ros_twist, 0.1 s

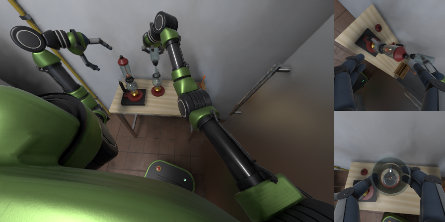R 689 335 366, 55 23 -80, 43 -90 4, 50, tips 0 -33 144, 12 34 146, -12 35 147. L 474 521 411, 52 -20 -83, 70 -45 55, 108, tips 0 63 145, 12 -62 147, -12 -61 147. Camera 98 28 751, 49 18 -85, 36 -93 0

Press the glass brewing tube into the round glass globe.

right_twist: {linear: {x: -0.001, y: 0.002, z: -0.157}, angular: {x: 0.00, y: 0.00, z: 0.00}}
right_gripper: {position: 0.035}
right_thumb: {thumb_x: 0.000, thumb_y: 0.000, thumb_z: 0.000}
right_index: {index_x: 0.000, index_y: 0.000, index_z: 0.000}
right_middle: {middle_x: 0.000, middle_y: 0.000, middle_z: 0.000}
left_twist: {linear: {x: 0.000, y: 0.000, z: 0.000}, angular: {x: 0.00, y: 0.00, z: 0.00}}
left_gripper: {position: 0.108}
left_thumb: {thumb_x: 0.000, thumb_y: 0.000, thumb_z: 0.000}
left_index: {index_x: 0.000, index_y: 0.000, index_z: 0.000}
left_middle: {middle_x: 0.000, middle_y: 0.000, middle_z: 0.000}
